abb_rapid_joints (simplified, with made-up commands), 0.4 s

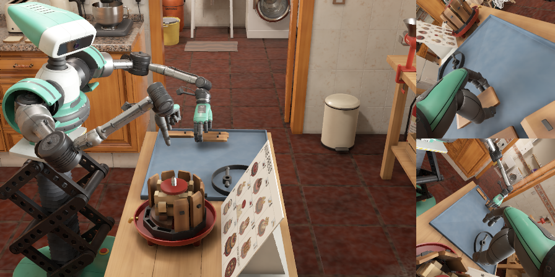R joints 87 52 -51 82 119 -98 -70, 510 -212 292, 13 14 -98, -28 96 10, 70, tips 15 4 125, 24 89 126, 6 89 126, -10 40 63, -21 39 58. L joints 74 61 -73 85 113 -67 -71, 522 255 48, 4 0 -100, -9 100 -1, 38, tips 15 -19 124, 24 -73 125, 6 -72 125, -9 -40 59, -21 -40 54. Torso joints 227. Base. Camera 900 -1619 1030, -16 87 -46, 98 18 0
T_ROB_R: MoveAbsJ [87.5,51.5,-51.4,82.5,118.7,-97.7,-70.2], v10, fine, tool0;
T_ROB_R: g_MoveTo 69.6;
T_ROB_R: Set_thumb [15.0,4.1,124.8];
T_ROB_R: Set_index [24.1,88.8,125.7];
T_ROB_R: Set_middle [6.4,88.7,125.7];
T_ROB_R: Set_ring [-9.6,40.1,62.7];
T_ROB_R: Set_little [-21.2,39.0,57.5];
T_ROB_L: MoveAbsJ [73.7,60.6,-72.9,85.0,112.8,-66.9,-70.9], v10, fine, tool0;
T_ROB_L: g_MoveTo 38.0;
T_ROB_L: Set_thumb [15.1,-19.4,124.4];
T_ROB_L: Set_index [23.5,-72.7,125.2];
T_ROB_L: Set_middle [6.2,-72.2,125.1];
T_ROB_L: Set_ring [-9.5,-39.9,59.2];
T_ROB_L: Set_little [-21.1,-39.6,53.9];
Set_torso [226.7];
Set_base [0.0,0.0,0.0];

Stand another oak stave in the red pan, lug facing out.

T_ROB_R: MoveAbsJ [83.7,64.0,-48.3,115.1,100.5,-63.9,-40.1], v400, fine, tool0;
T_ROB_R: g_MoveTo 74.7;
T_ROB_R: Set_thumb [14.9,1.3,124.7];
T_ROB_R: Set_index [24.0,91.4,125.6];
T_ROB_R: Set_middle [6.4,91.5,125.7];
T_ROB_R: Set_ring [-9.6,40.1,65.3];
T_ROB_R: Set_little [-21.1,38.9,59.9];
T_ROB_L: MoveAbsJ [74.8,63.5,-71.7,102.7,103.2,-60.9,-72.4], v200, fine, tool0;
T_ROB_L: g_MoveTo 23.6;
T_ROB_L: Set_thumb [16.4,-40.3,119.4];
T_ROB_L: Set_index [22.9,-61.2,123.4];
T_ROB_L: Set_middle [5.6,-62.0,122.3];
T_ROB_L: Set_ring [-10.0,-41.2,56.5];
T_ROB_L: Set_little [-21.2,-40.6,51.9];
Set_base [0.0,0.1,0.0];
